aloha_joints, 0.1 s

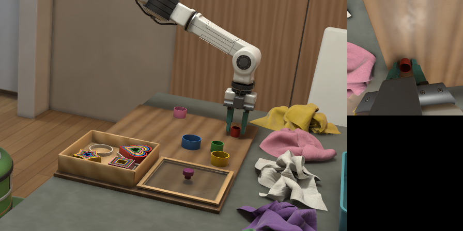R joints -47 64 91 38 -74 -69 85, 891 216 38, 0 0 -100, -98 -18 0, 37. Torso joints 504. Base. Camera 1384 -1466 643, -37 87 -32, 90 42 11
[-0.812, 1.113, 1.589, 0.658, -1.295, -1.203, 1.491, 0.39, 0.504, 0.000, 0.000, 0.000]

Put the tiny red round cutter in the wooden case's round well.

[-0.811, 1.113, 1.589, 0.657, -1.294, -1.201, 1.490, 0.28, 0.504, 0.000, 0.000, 0.000]
